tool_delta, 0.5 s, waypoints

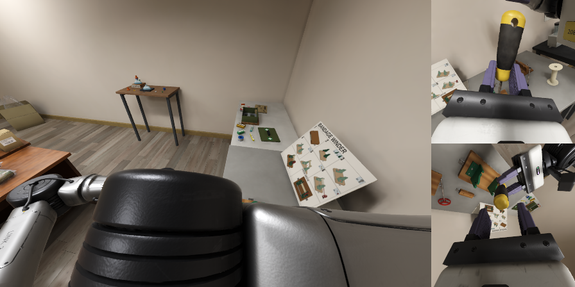R -9 237 109, 8 87 49, -71 -30 64, 52. L -8 343 168, 80 -7 -59, -50 46 -74, 27. Base. Head 29 37. Camera 653, 0 60 80, 100 0 0

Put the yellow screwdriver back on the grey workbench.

R500500500 L500500500500500500473 B501496433
